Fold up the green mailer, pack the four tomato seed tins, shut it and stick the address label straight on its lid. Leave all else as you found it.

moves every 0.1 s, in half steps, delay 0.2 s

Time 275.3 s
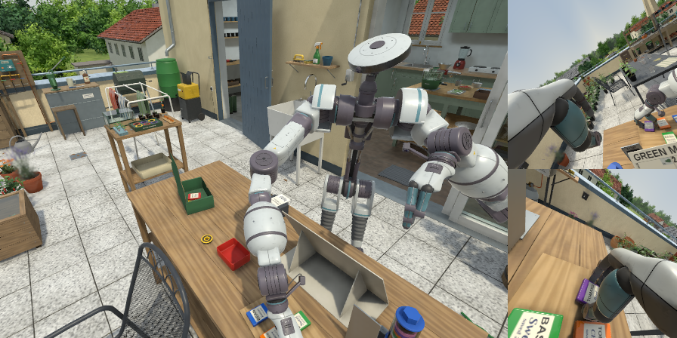C529 R526727356500600500528500404050t521521653i529591654m505593654e509631485 L602615383475592469557540572023t521472653i523412654m509446593e720646440

R489386514e447428526
R481398537500500498500e439430538
R466428561
R453452580
R444472592
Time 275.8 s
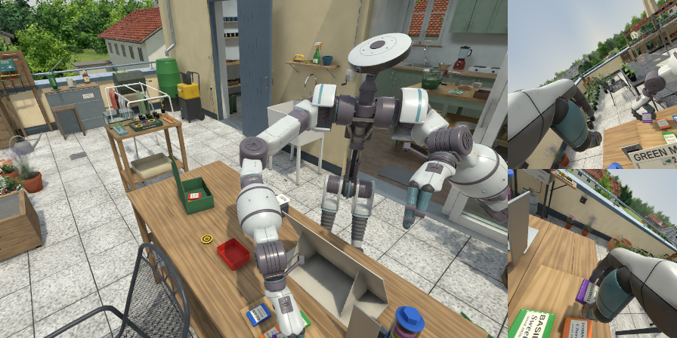C529 R523703362500600499527499404050t521521653i529591654m505593654e495616494 L603615383475592469557540572023t521472653i523412654m509446593e720645440

R442478596502502498500e427472591
R442480598e434472593
R444480598e442478594
R444484598e448484596
R444484596502502500500e454484598
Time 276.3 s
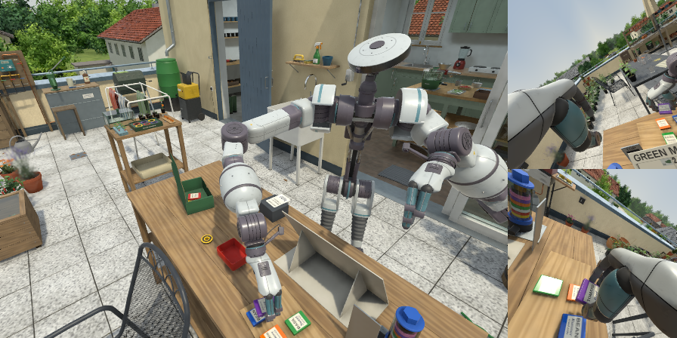C529 R509697384500600499526499404050t521521653i529591654m505593654e479610513 L602615383475592469557540572023t521472653i523412654m509446593e720646440

R442486598e458486600
R442484598e462486600
R442482598e468486601
R444484598e474490601
R444486596500502498500e478490601
